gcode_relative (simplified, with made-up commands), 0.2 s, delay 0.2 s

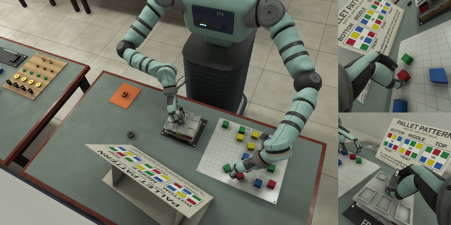R 519 21 85, 5 52 -85, 100 4 9, 13, tips 13 25 103, 19 51 105, 3 51 105. L 633 316 46, -1 0 -100, -64 77 0, 38, tips 12 -14 105, 18 -65 106, 3 -65 106. Base. Camera 1024 313 1008, -46 -32 -83, -43 89 -11

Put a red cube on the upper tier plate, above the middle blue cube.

T1 G91 G1 X-0.1 Y0.5 Z-2.9 A0.0 B0.0 C0.0 S0.4
T1 M100 (thumb) 1.3 1.7 -0.1
T1 M100 (index) 0.0 -1.9 -0.1
